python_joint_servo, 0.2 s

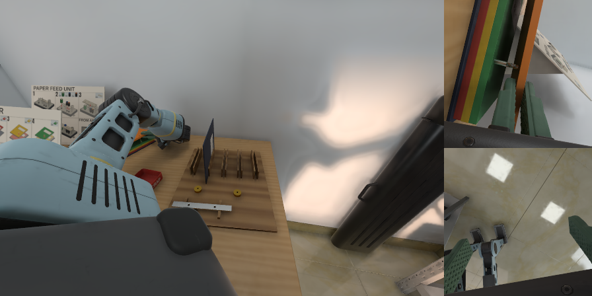R joints 10 127 32 104 123 -85 31, 471 -372 186, 0 0 -100, 0 -100 0, 110. L joints -20 113 -2 66 -118 97 44, 249 846 60, -73 68 -10, -8 7 99, 8. Torso joints 287. Base. Head 56 33. Camera 200 74 408, 47 70 -54, 83 -56 0
right.servo_j([0.181, 2.218, 0.565, 1.820, 2.148, -1.477, 0.537])
right.gripper.move(0.110)
left.servo_j([-0.354, 1.967, -0.033, 1.144, -2.057, 1.697, 0.764])
left.gripper.move(0.008)
torso.move(0.287)
base.move(0.000, 0.000, 0.000)
head.move(0.977, 0.571)

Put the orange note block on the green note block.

left.servo_j([-0.377, 1.968, -0.024, 1.137, -2.054, 1.692, 0.768])
left.gripper.move(0.000)
